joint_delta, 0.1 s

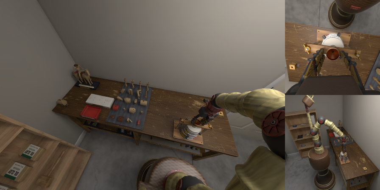R joints 14 -6 36 109 0 41 153, 452 -103 1047, 0 0 -100, -21 98 0, 62. Torso joints 282. Base. Head 16 52. Camera 48 211 1767, 59 16 -79, 27 -96 0

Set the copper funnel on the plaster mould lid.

R500490488500500521500500 B500500500
